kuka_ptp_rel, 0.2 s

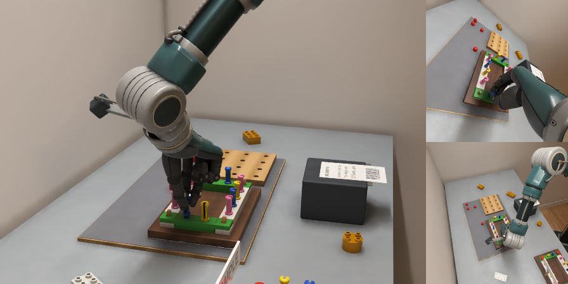R joints -50 128 -4 81 116 -78 155, 361 -561 76, -3 -1 -100, -92 -39 4, 0, tips 15 37 124, 24 54 125, 7 51 125, -10 42 58, -21 41 52. Torso joints 669. Base. Camera 829 74 443, -60 -73 -33, -77 64 0

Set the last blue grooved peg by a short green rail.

PTP_REL {A1 -0.76, A2 0.01, A3 0.36, A4 -0.13, A5 0.03, A6 0.36, A7 0.21}
GRIP(0.3)
